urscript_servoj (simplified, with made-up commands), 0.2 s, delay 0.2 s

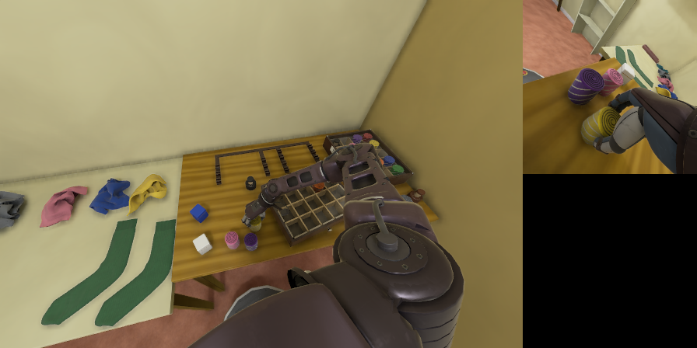R joints 58 54 -107 91 114 -25 -73, 382 -173 869, 0 0 -100, 15 99 0, 43, tips 13 11 104, 20 66 105, 5 66 105, -9 34 56, -18 33 50. Torso joints 827. Base. Camera 116 -42 1547, 54 -32 -78, -52 -85 0
servoj([1.0061, 0.9449, -1.8648, 1.5879, 1.9942, -0.4311, -1.2811])
rq_move(120)
set_thumb([0.013, 0.011, 0.104])
set_index([0.020, 0.066, 0.105])
set_middle([0.005, 0.066, 0.105])
set_ring([-0.009, 0.034, 0.056])
set_little([-0.018, 0.033, 0.050])
set_torso([0.827])
set_base([0.000, 0.000, 0.0000])

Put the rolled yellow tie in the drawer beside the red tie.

servoj([1.0067, 0.9453, -1.8660, 1.5887, 1.9926, -0.4305, -1.2800])
rq_move(145)
set_thumb([0.013, 0.015, 0.104])
set_index([0.020, 0.063, 0.105])
set_middle([0.005, 0.062, 0.105])
set_ring([-0.009, 0.034, 0.053])
set_little([-0.017, 0.033, 0.048])
